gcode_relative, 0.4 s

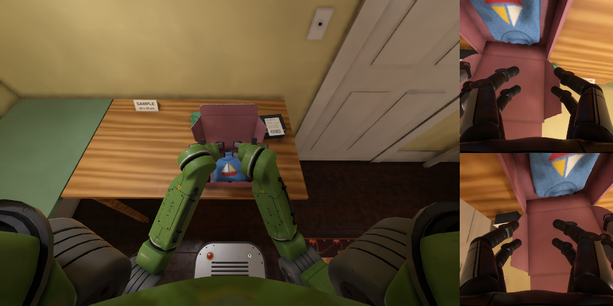R 476 -73 187, 67 -1 -74, 7 100 5, 54, tips 19 -35 147, 18 35 147, -18 36 147, -18 -36 147. L 474 82 187, 67 1 -74, -6 100 -5, 55, tips 18 35 147, 18 -36 147, -18 -36 147, -18 35 146. Base. Head 0 57. Camera 101 0 741, 54 0 -84, 0 -100 0

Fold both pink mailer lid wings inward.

T1 G91 G1 X-0.4 Y-14.4 Z44.4 A-2.2 B4.6 C9.8 S23.3
T1 M100 (thumb) 0.0 8.2 -0.9
T1 M100 (index) 0.0 -9.3 -1.4
T1 M100 (middle) 0.0 -8.4 -1.4
T1 M100 (ring) 0.0 9.1 -1.4
T2 G91 G1 X0.7 Y13.1 Z45.7 A2.4 B4.6 C-9.8 S23.7
T2 M100 (thumb) 0.0 -8.1 -0.9
T2 M100 (index) 0.0 9.7 -1.4
T2 M100 (middle) 0.0 8.3 -1.4
T2 M100 (ring) 0.0 -7.8 -0.9
